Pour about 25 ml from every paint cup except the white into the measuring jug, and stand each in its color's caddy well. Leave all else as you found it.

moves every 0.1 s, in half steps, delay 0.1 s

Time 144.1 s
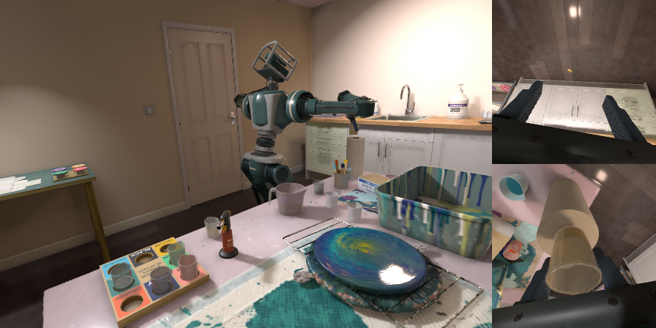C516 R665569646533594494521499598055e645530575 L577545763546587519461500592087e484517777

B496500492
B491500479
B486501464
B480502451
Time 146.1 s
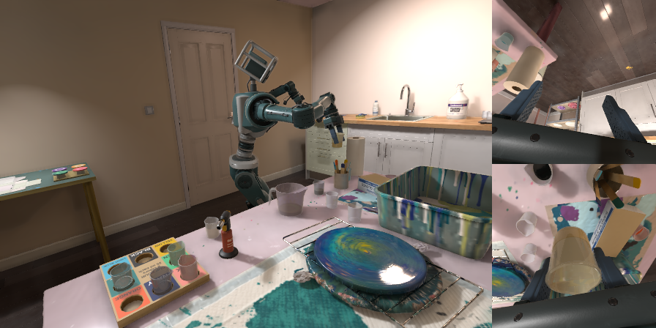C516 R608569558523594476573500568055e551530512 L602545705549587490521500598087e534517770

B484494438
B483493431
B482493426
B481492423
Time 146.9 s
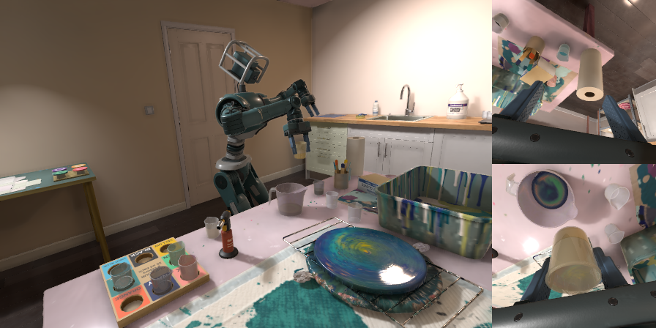C516 R547569516511594468595500531055e476530498 L605545651540587470560500580087e571517739

B483493432
B485494438
B487494446
B489495455
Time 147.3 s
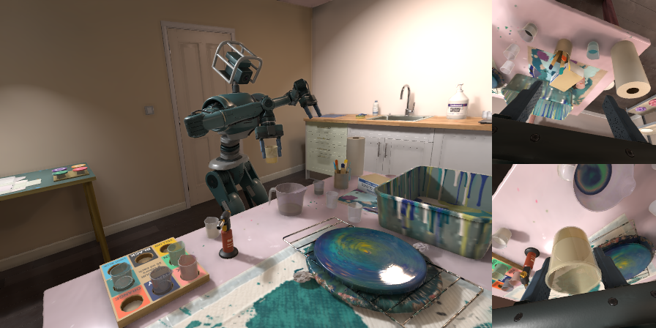C516 R517569507505594467599500513055e444530503 L598545628533587463574500567087e582517721

B491496465
B494498477
B497499488
hold
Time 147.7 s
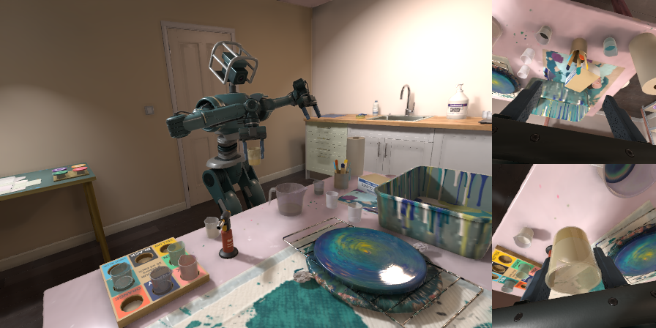C516 R504569505502594466600500505055e431530506 L594545620531587461579500561087e585517713

hold
hold
hold
R502500501
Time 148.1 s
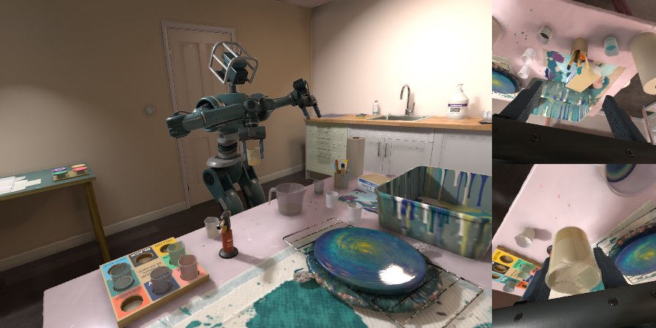C516 R504569505502594466600500505055e431530506 L595545620531587461579500561087e585517713

R505504503
R514510509500502500500
R527520517500504500500
R543530527500506500500
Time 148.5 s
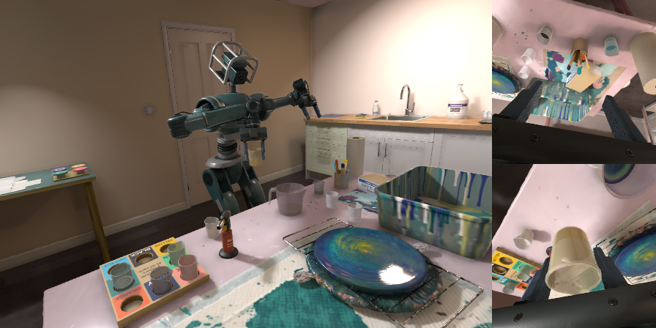C516 R507572507501594466600500503055e435532506 L595545620531587461579500561087e585517713

R558540536500508500500
R571548542500508500500
R579556548500510500500
R584558553500510500500e606522510
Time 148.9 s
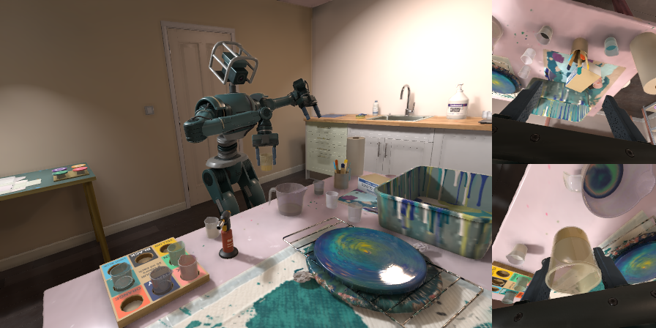C516 R521582515499594466600500497055e454538505 L595545620531587461579500561087e585517713

R582558552498510499500e601514516
R575552546499510497500e591516523
R564544539501508498500
R550534530500506500500
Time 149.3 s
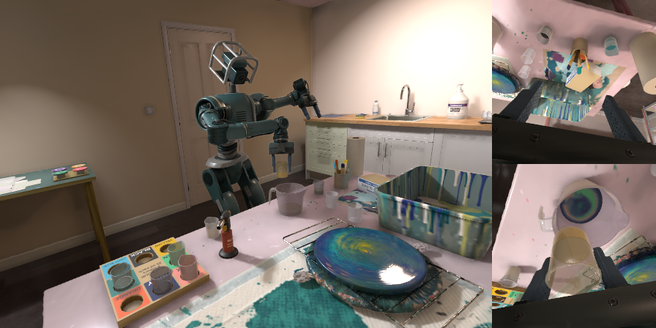C516 R538593525496594466599500489055e473542509 L595545620531587461579500561087e585517713

R533522520500504500500
R518514513
hold
R502500501
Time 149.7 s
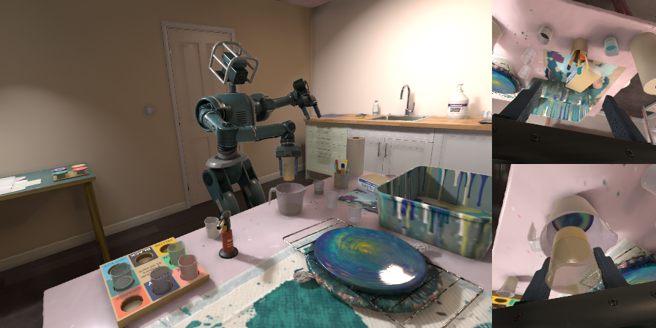C516 R543597528496594466599500487055e479544512 L595545620531587461579500561087e585517713

hold
hold
R501498503507502499500
R502498505517502497500
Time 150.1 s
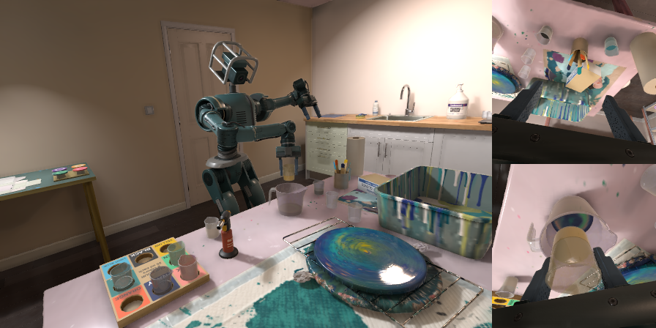C516 R543597528496595468599500487055e479544512 L595545620531587461579500561087e585517713

R503498508530500497500
R502498510540500495500
R503498512547500493500
R503500512549500494500
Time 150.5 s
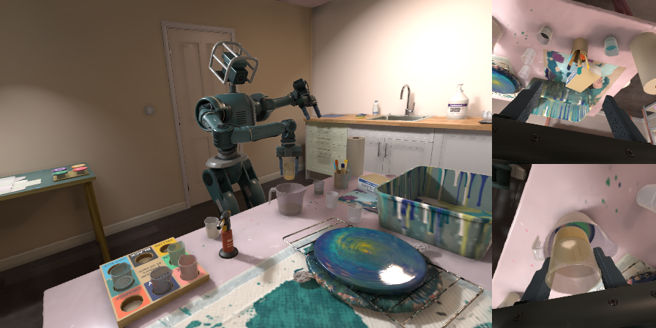C516 R543596531499600495599500487055e473545510 L595545620530587461579500561087e585517713

R504500511552500493500
R502502510552500493500
R501504507550500493500
R501504507549500494500
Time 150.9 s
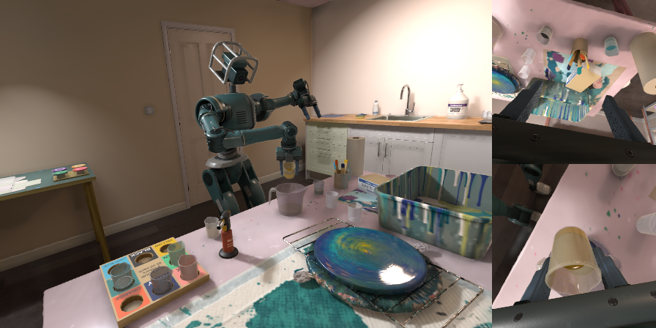C516 R544597533504594532599500487055e467550510 L595545620530587461579500561087e585517713

R502504505549500494500
R501504503547500493500
R499506502540500495500
R499506502535500496500
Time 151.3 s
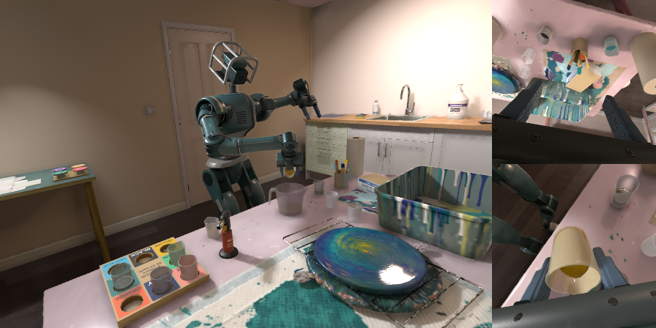C516 R544598533508578562599500487055e465555511 L595545620531587461579500561087e585517713

R500504500530500497500
R501504498526500497500
R500502500519500498500
R500502500512500499500
